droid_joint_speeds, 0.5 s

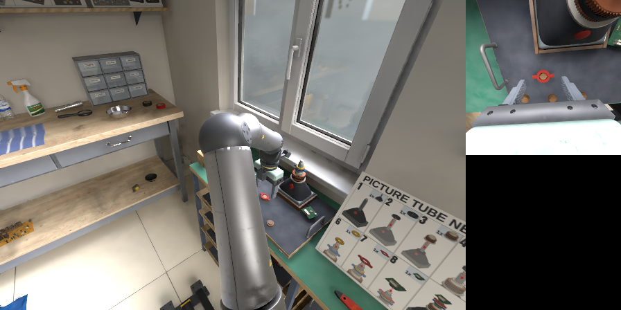R joints 17 40 -40 96 31 55 21, 421 -390 71, 0 0 -100, -100 0 0, 74. Torso joints 431. Camera 3 97 680, 65 -50 -57, -61 -80 0

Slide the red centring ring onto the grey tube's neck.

[0.04, 0.07, 0.05, 0.02, 0.05, -0.09, -0.04, 0.33, 0.000]
